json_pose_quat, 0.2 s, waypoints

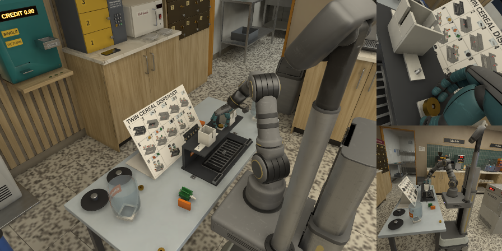R 385 -239 158, 0 -1 -100, 83 56 0, 34, tips 13 16 104, 20 62 105, 5 62 106. Base. Camera -108 693 887, 49 -66 -57, -81 -59 -1
{"arm": {"position": [0.385, -0.239, 0.158], "rotation": [0.002, 0.469, 0.883, -0.003], "gripper": 0.034, "thumb": [0.013, 0.016, 0.104], "index": [0.020, 0.062, 0.105], "middle": [0.005, 0.062, 0.106]}, "base": [0.000, 0.000, 0.000]}

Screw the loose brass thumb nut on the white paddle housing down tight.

{"arm": {"position": [0.384, -0.239, 0.157], "rotation": [-0.001, 0.312, 0.950, 0.000], "middle": [0.005, 0.063, 0.105]}}
